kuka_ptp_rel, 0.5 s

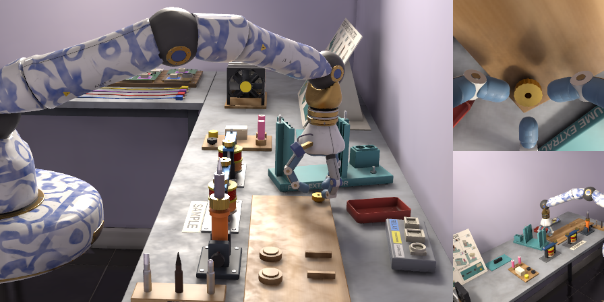R joints -7 65 38 56 -36 70 -80, 624 244 29, -1 -1 -100, -49 87 0, 37, tips 0 -27 132, 23 13 133, -23 13 133. Torso joints 507. Camera 607 -996 525, -13 94 -31, 99 14 0

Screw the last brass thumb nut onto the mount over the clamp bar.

PTP_REL {A1 -0.20, A2 1.22, A3 -0.51, A4 0.03, A5 -0.30, A6 -1.31, A7 0.12}
GRIP(25.9)
SET_thumb({thumb_x 0.0, thumb_y 5.6, thumb_z -0.2})
SET_index({index_x -4.4, index_y -2.6, index_z -0.5})
SET_middle({middle_x 5.5, middle_y -3.4, middle_z 0.1})
